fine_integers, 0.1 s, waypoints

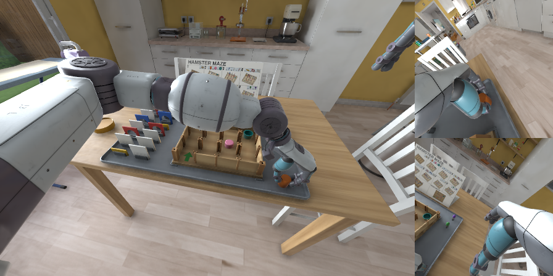R 693 -350 368, 0 0 -100, 100 0 0, 119, tips 21 -14 152, 30 130 154, 6 130 155. L 581 -188 44, -1 0 -100, 0 100 0, 24, tips 22 -36 153, 30 -80 155, 5 -82 155. Base. Head 12 42. Camera 262 17 477, 73 15 -67, 21 -98 0
69275,-35038,36755,22209,22208,13,11900,2129,-1356,15191,2995,12958,15361,574,13026,15452,58079,-18763,4363,46,-31342,30,2401,2172,-3643,15309,2982,-8018,15482,550,-8151,15459,0,0,0,2094,7340

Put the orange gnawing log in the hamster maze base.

69267,-34962,36753,22210,22210,13,11900,2124,-1353,15192,2996,12954,15362,572,13022,15453,58093,-18779,4336,186,-31360,160,989,2241,-4381,15171,2976,-7414,15277,562,-7845,15365,-55,-43,2,2037,7381
